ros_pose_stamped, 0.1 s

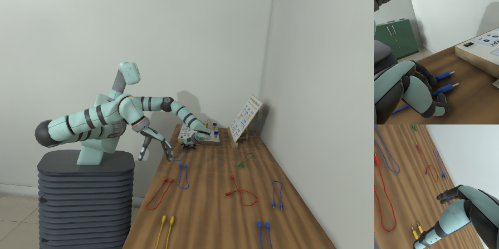R 244 -552 191, -1 -15 -99, 100 -1 -1, 81, tips 13 -10 103, 18 89 104, 3 90 105. L 554 99 3, 26 51 -82, 89 -46 0, 14, tips 14 -21 91, 14 -58 91, 6 -37 63. Base. Camera 96 -1482 543, 26 94 -23, 97 -25 7
right_pose: {position: {x: 0.2439, y: -0.5519, z: 0.1912}, orientation: {x: 0.708, y: 0.702, z: -0.057, w: 0.048}}
right_gripper: {position: 0.0806}
right_thumb: {thumb_x: 0.0126, thumb_y: -0.0104, thumb_z: 0.1033}
right_index: {index_x: 0.0178, index_y: 0.0890, index_z: 0.1043}
right_middle: {middle_x: 0.0034, middle_y: 0.0896, middle_z: 0.1053}
left_pose: {position: {x: 0.5545, y: 0.0985, z: 0.0031}, orientation: {x: -0.813, y: -0.497, z: -0.258, w: 0.158}}
left_gripper: {position: 0.0137}
left_thumb: {thumb_x: 0.0145, thumb_y: -0.0210, thumb_z: 0.0905}
left_index: {index_x: 0.0142, index_y: -0.0579, index_z: 0.0914}
left_middle: {middle_x: 0.0055, middle_y: -0.0368, middle_z: 0.0629}
base: {forward: 0.0000, left: 0.0000, turn_left: 0.000}

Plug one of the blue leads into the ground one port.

right_pose: {position: {x: 0.2442, y: -0.5516, z: 0.1912}, orientation: {x: 0.708, y: 0.702, z: -0.058, w: 0.049}}
left_pose: {position: {x: 0.5602, y: 0.1091, z: 0.0011}, orientation: {x: -0.813, y: -0.497, z: -0.258, w: 0.158}}
left_gripper: {position: 0.0142}
left_thumb: {thumb_x: 0.0144, thumb_y: -0.0203, thumb_z: 0.0903}
left_index: {index_x: 0.0145, index_y: -0.0579, index_z: 0.0917}
left_middle: {middle_x: 0.0056, middle_y: -0.0369, middle_z: 0.0621}
base: {forward: 0.0001, left: -0.0003, turn_left: 0.001}
